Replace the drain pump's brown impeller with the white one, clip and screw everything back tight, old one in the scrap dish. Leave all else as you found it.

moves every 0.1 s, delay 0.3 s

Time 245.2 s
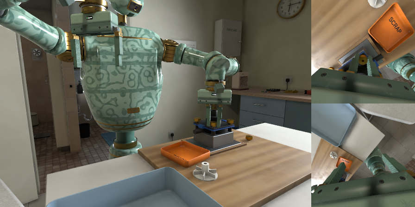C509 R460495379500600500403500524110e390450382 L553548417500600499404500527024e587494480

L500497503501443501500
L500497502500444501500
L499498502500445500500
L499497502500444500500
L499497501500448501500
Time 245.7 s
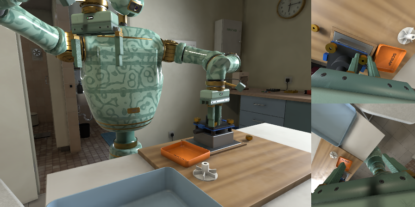C509 R461494379500600500403500524110e390450382 L553547417500600500428500431024e589489480

L499498501500467501500
hold
L499499500500498500500
hold
L499497500
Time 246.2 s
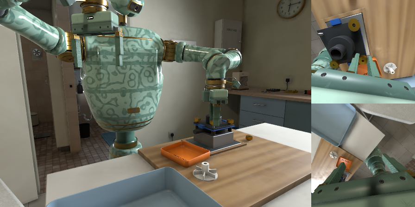C509 R461494379500600500403500524110e390450382 L553547418500600500508500400024e589484479

L499490500
L500483499500502500500e501494500
L505480497500509500500e501495501
L513484493500516500500
L524499486500519500500
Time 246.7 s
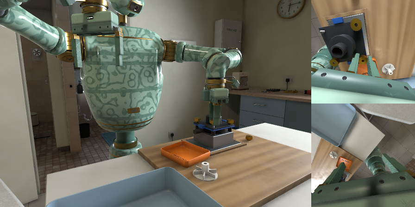C509 R461494379500600500403500524110e390450382 L553546418500600500511500401024e589483479

L533516481500520500500
L536528479500520500500
L535535479500520499500
L532540481499520499500
L529542484499520499500
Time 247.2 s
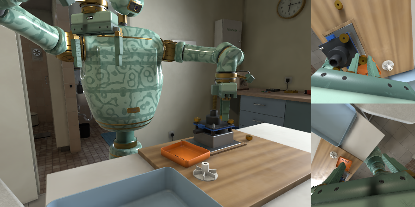C509 R460494379500600500403500524110e389450382 L562542412499600500484500401024e589484479

L521540489499520499500
L513534493499520500500
L506524496499520500500
L502514499499519499500
L500507500500512499500
